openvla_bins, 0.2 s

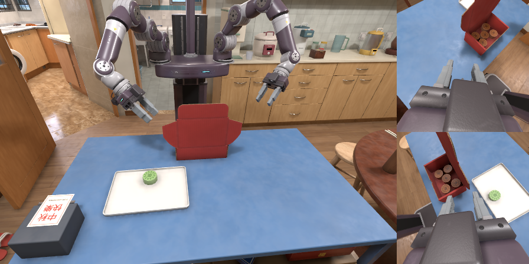R -179 -63 750, 68 69 25, -24 54 -81, 46. L 290 -139 873, -54 84 -5, -68 -40 61, 46. Base. Camera 566, 1 -83 -55

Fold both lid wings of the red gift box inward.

132 133 126 128 128 128 126 107 145 106 128 143 135 125 128 128 128
